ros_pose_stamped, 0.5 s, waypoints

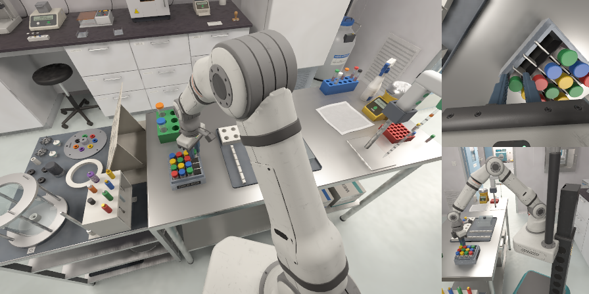R 441 376 74, 0 0 -100, -96 29 0, 25. Base. Head 13 51. Camera -2 167 700, 61 14 -78, 22 -97 0
pose: {position: {x: 0.4415, y: 0.3755, z: 0.0742}, orientation: {x: 0.595, y: -0.804, z: 0.000, w: 0.002}}
gripper: {position: 0.0246}
base: {forward: 0.0000, left: 0.0000, turn_left: 0.000}
head: {pan: 0.227, tilt: 0.890}

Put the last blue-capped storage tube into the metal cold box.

pose: {position: {x: 0.4450, y: 0.3729, z: 0.0919}, orientation: {x: 0.595, y: -0.804, z: 0.000, w: 0.003}}
gripper: {position: 0.0282}
base: {forward: 0.0002, left: 0.0000, turn_left: 0.000}
